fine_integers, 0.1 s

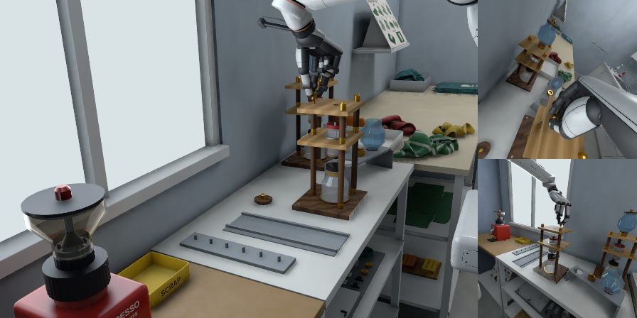R 629 -169 355, 0 0 -100, -20 -98 0, 6, tips 22 51 176, 34 77 178, 9 80 177, -14 61 80, -31 59 72. Base. Camera 121 1099 593, 50 -81 -31, -86 -51 -5
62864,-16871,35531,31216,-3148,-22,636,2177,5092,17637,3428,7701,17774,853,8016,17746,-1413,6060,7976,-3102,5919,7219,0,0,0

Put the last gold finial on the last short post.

62888,-16888,35075,31213,-3146,-19,0,2336,6416,17221,3213,7120,17597,824,7321,17409,-1454,6072,7976,-3048,5916,7223,1,2,0
